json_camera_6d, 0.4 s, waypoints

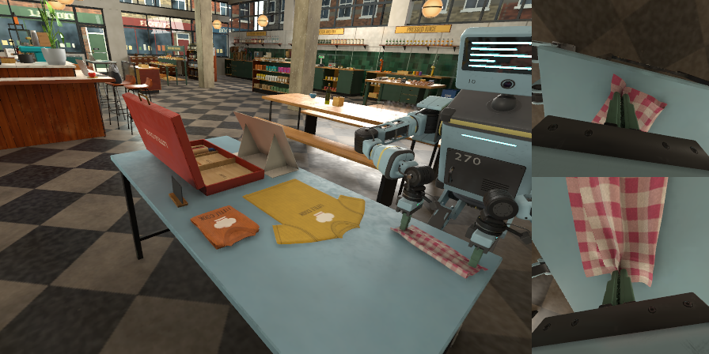R 516 185 1035, -5 91 40, -76 23 -61, 2. L 651 267 867, -5 91 41, -76 23 -60, 3. Base. Camera 588, 4 -91 -41
{"right": {"position": [0.516, 0.185, 1.035], "rotation": [0.648, 0.334, -0.685, -0.760, 0.229, -0.608], "gripper": 0.002}, "left": {"position": [0.651, 0.267, 0.867], "rotation": [0.645, 0.339, -0.685, -0.763, 0.231, -0.604], "gripper": 0.003}, "base": [0.000, 0.000, 0.000]}

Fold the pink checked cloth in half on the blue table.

{"right": {"position": [0.513, 0.178, 1.031], "rotation": [0.648, 0.335, -0.684, -0.760, 0.232, -0.606], "gripper": 0.000}, "left": {"position": [0.649, 0.258, 0.861], "rotation": [0.645, 0.338, -0.685, -0.763, 0.234, -0.603], "gripper": 0.000}, "base": [0.000, 0.000, 0.000]}
